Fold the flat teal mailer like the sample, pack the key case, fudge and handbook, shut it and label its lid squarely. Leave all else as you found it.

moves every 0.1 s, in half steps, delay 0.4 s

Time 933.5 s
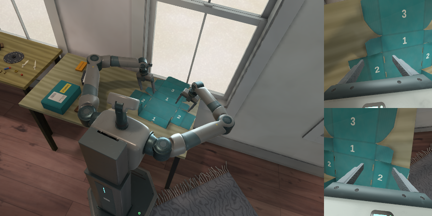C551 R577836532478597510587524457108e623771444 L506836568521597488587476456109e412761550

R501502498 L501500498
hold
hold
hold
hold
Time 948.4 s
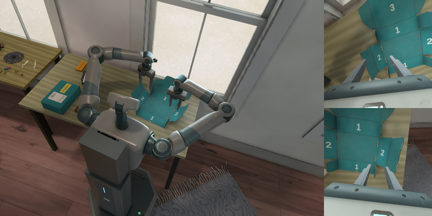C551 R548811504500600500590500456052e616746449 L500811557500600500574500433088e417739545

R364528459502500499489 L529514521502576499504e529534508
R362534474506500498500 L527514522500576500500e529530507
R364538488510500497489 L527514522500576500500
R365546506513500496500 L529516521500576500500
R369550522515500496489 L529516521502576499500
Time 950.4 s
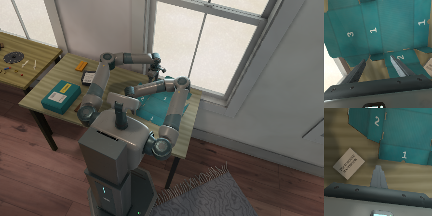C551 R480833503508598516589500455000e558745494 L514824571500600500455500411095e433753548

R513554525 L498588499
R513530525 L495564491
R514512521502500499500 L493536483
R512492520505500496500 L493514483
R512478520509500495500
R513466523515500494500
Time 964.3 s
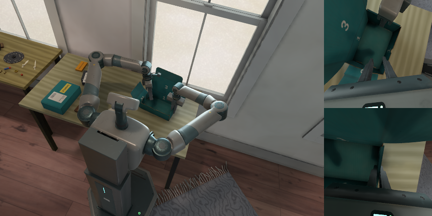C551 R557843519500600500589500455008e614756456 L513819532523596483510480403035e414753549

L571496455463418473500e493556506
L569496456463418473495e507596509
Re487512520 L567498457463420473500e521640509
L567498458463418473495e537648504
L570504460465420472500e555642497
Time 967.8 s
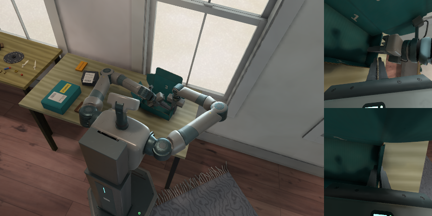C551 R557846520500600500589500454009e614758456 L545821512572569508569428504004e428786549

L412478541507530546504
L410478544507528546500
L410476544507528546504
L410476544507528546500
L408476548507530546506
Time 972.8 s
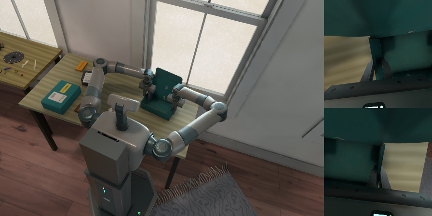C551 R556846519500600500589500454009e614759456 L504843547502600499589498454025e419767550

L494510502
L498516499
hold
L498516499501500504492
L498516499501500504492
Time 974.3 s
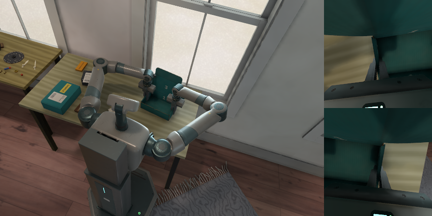C551 R556846519500600500589500454011e614759456 L502843547500600501589501454009e419767550

R498436494
R497394490
R495370489e485434498
R472378495508508508494e485442498
R433406512520520521500e491464498
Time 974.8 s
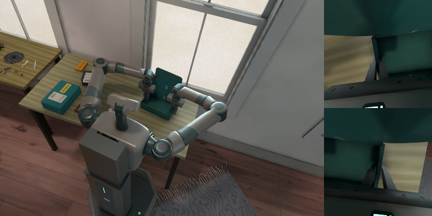C551 R556844519500600500589500454028e614758456 L502843547500600501589501454009e419767550

R395440527534532534494e498494501
R369470538543540544500e500518508
R357486546547544549494e497534519
R349492548550544553500e492546531
R349494548550544555500e485556544
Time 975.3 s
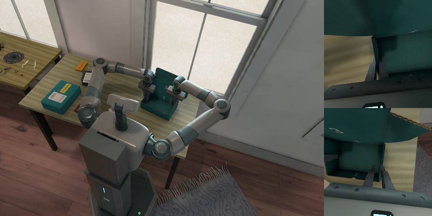C551 R550822519495600507586508450015e614747452 L502843547500600501589501454009e419767550

R351492546550544555500
R358498541547540551491
R369508538541536545500
R387520535532526535500
R411538531521516523500e440636577 Le494518502
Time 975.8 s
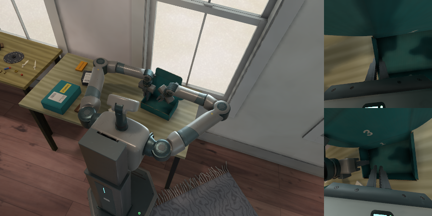C551 R523819529472586543559550437009e615751452 L502843547500600501589501454009e419767550

R438546523e451618555
R466544513e466586534
R487540506e478556519
R498542501e486540510
R501546498e489548505 L501512498500500500506
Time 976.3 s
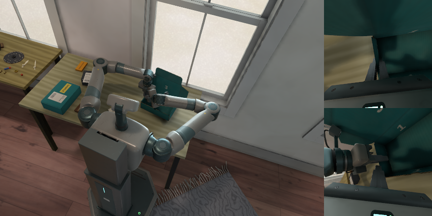C551 R499823537464565567531576442000e606776468 L502843547500600501589501454009e419767550

R503556497e489572499 L503516497
R503562497e485576500 L503518497
R503560497e486564502 L503522497
R503560497e482540509 L501528498
L501530498
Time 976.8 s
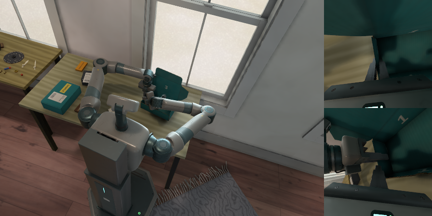C551 R497828538464563569530578445000e605784469 L502843547500600501589501454009e419768550

L501528498
hold
hold
hold
hold
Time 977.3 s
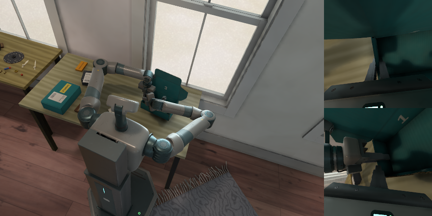C551 R497828538462559571528581448000e606792466 L502845547500600501589501454010e419769550

R501540498 L501508498498500501516
R501522498 L501502498
R499496498 L502498499
R501466496490500493510e483440528 L502484499
R511434489489498491507e493408519 L501450496
R526414474488492487503 L500410492
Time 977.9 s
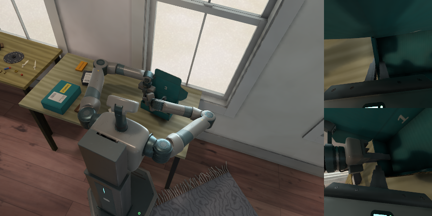C551 R497828538462559571527581448000e606793466 L502846547500600501589501454020e419770550

R549424461482484480500 L499376490
R572458451476478473516 L492368488500500500505
R589488448473472470500 L469382484
R598500448471470469508 L436406480500498500508
R600504447471470469500 L403442473
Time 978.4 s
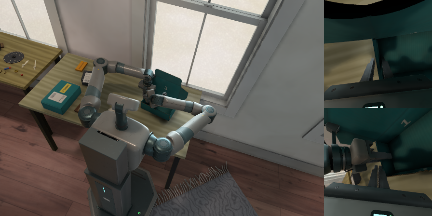C551 R498820538464565566531576443004e606780468 L502841548500600500589500454026e419766550

R599504446469470469508 L377470470500498500507
R599504446469470469500 L364492467498498501500e361510476
R601504445469468469508e506466478 L360500466499498502507
R603504444469468469500e500468485 L360504466499496502500
R605502444468468467508 L359502464499496502506
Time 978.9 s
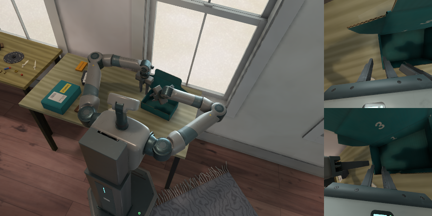C551 R517815527469583546557555439036e615760455 L492818544500600501589500455044e406754548

R603502444470470467500 L357502465
R605502444470470467508 L357502465498498501507
R605502446470470467500 L358502467
R602502449471472469500 L360502466501498502507
R575502463477478477500 L359502464501496502500
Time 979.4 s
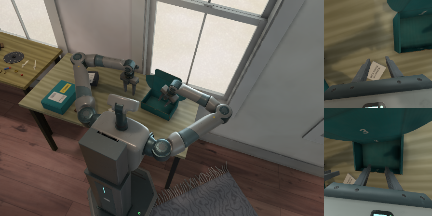C551 R537816517481596521579528445052e618754448 L464818538500600501590500457057e378755541

R544502478 L359502464501496502506
L359502464
L357502465499498502507
R503502497 L359502464499498502500
L360500466499498502507
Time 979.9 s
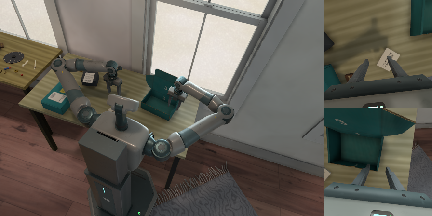C551 R554816509497600502590504457060e619751445 L439818533500600501591500458071e355760529

L360500466
L360500466501496502506
L359502464e430556351
L364506465e442554358
L393520472e460548387
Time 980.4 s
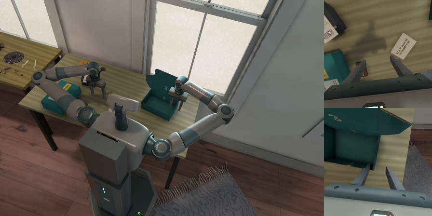C551 R556816508499600500591501459060e619751446 L408818526500600501591500459091e327770499

L426536481499498502500e473536418
L461534488
L484522494501498502503
L495508497500500500500
hold
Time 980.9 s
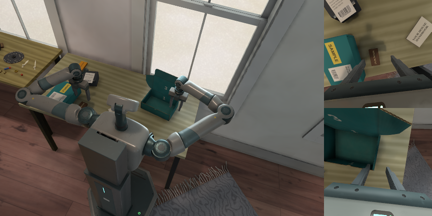C551 R556816508499600500591501459060e619751446 L383819521500600501592500461097e316779476

hold
hold
hold
hold
hold
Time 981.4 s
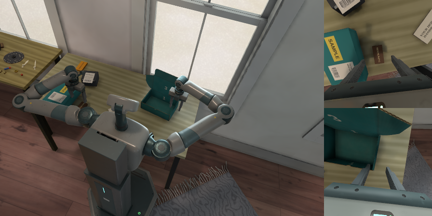C551 R556816508499600500591501459060e619751446 L378823520500600500592500461100e315782469

hold
R501502496
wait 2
L502542493e499486488
L502584491500500500479e495492474
L499620490
L499628490500500500500
L500604494
L500574494
L501540496
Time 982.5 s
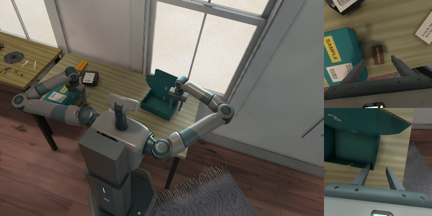C551 R556816508499600500591501459060e619750446 L378828520500600500592500461089e314781467

hold
hold
L501500498500500500482
hold
hold
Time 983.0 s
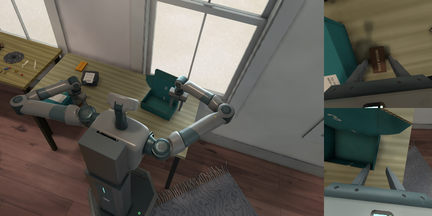C551 R556816507499600500591501459060e619750446 L378848519500600500592500461079e313780463

hold
L503500497502500499486
hold
hold
L501500498
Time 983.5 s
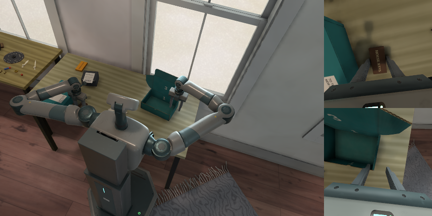C551 R556816507499600500591501459060e619750446 L378848519500600500592500461061e313780463

L501500498500500500495
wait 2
R515500463 L502466499e505502519
R526500428 L509434504e506502529
R538500398 L534416519
R543500386 L564422536
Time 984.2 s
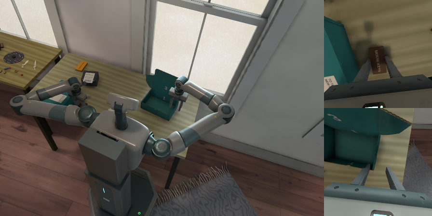C551 R556816507499600500591501459060e619750446 L378848519500600500592500461052e313780463

R545502384500500500500 L597446550
R540504391 L619466554
R529502419 L637478543500502500500
L644482526
L648482511
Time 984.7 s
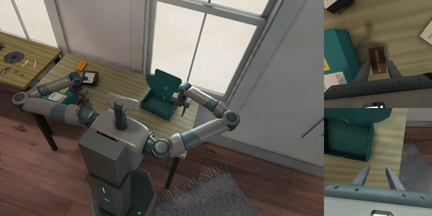C551 R562816493499600500591501459060e625751434 L383837522500600500592500461052e315780469

L652484501499502498500
L653482497499504498500e613456639
L652482495e623456630
L652482495e631456619
L652484495
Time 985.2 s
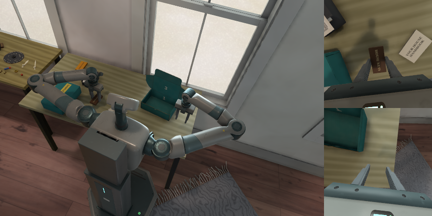C551 R566816481499600500591501459060e630753420 L413832530499600500592501461052e332769507

L652484493499502498500
L652484495
L650482494
L650484494501502498500e648480563
L650482496e645480551
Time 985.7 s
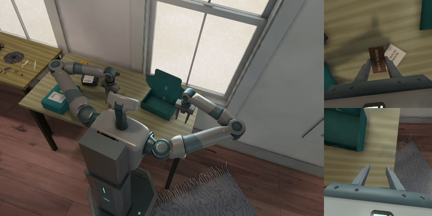C551 R566816481500600500591500459060e630753420 L439829530499600500591501459052e353760528

L652484495502502499500e647484544
L650484496500502500500e645490535
L650484496e642490525
L650484494499502498500
L650484494501502498500
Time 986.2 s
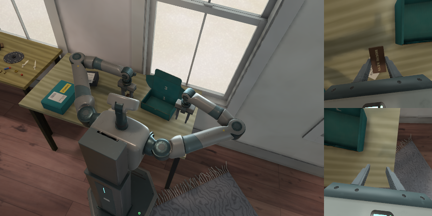C551 R566816481500600500591500459060e630753421 L469826530499600500591501458052e384754543

L650482494
L650484496501502498500
L650484496
L650484496501504498500e631504480
L650484496
